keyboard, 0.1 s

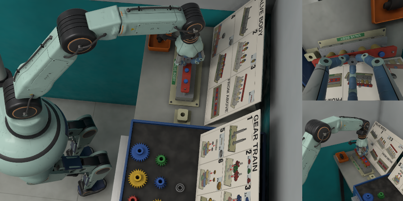R 79 1351 760, 0 100 0, 74 0 67, 19, tips 0 -18 146, 15 8 146, -15 9 146. Base. Camera 1458, -4 91 41, 100 4 0

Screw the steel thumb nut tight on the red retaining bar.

> e10 x15
